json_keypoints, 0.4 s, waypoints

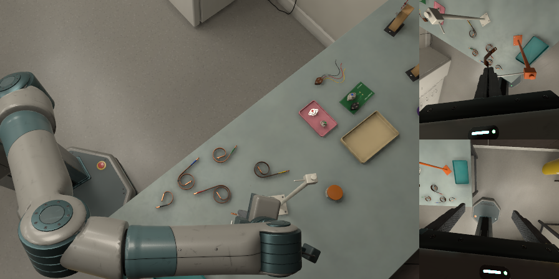R 523 20 621, 0 0 -100, 0 -100 0, 128. L 579 524 470, -30 7 -95, 67 -69 -26, 2. Camera 616 409 1303, -26 17 -95, 55 84 0
{"right": {"points": [523.0, 20.6, 740.7, 522.9, 94.4, 620.6, 522.8, -53.6, 620.8]}, "left": {"points": [615.4, 516.5, 584.0, 586.1, 516.9, 467.1, 571.5, 532.0, 472.9]}}

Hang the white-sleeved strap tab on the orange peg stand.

{"right": {"points": [523.0, 20.4, 740.6, 523.0, 94.3, 620.6, 522.9, -53.7, 620.7]}, "left": {"points": [623.3, 509.0, 580.5, 593.4, 510.0, 463.9, 580.0, 523.8, 469.1]}}
